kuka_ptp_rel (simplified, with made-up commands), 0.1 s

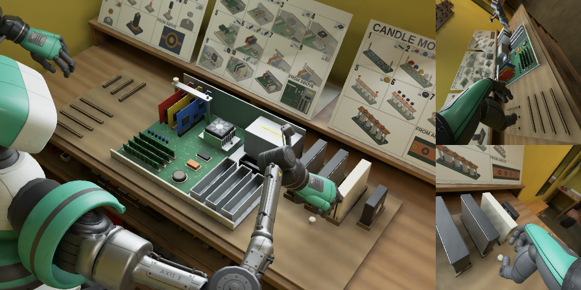R joints 73 79 -59 106 50 -82 91, 541 -452 78, 18 10 -98, 49 -87 0, 15, tips 17 26 106, 17 68 108, 6 44 74, -10 41 66, -21 39 60. L joints 92 97 -60 123 116 -65 -48, 428 307 204, 36 9 -93, -36 93 -5, 30, tips 14 -24 124, 24 -69 125, 7 -70 125, -10 -40 66, -21 -39 60. Torso joints 214. Base. Camera -251 -771 1026, 58 45 -68, 61 -79 0

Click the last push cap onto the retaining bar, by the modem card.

R: PTP_REL {A1 -0.15, A2 -0.14, A3 -0.08, A4 -0.03, A5 -0.18, A6 0.09, A7 0.19}
R: GRIP(14.7)
L: GRIP(30.3)
